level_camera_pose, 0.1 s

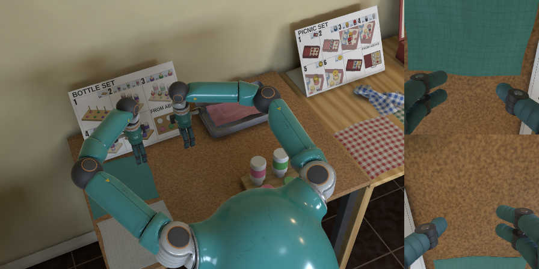R -136 1287 1189, 1 100 0, 37 0 -93, 54, tips 0 -36 145, 12 35 147, -12 35 147. L -307 1287 1120, 0 100 0, -36 0 93, 54, tips 0 36 145, 12 -35 147, -12 -35 147. Base. Camera 1405, -4 73 68, 100 6 0
R466822547501600500537500407054t500500500i500500500m500500500 L423822530500600500464500593054t500500500i500500500m500500500 B500500500

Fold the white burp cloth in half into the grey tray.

B501534500
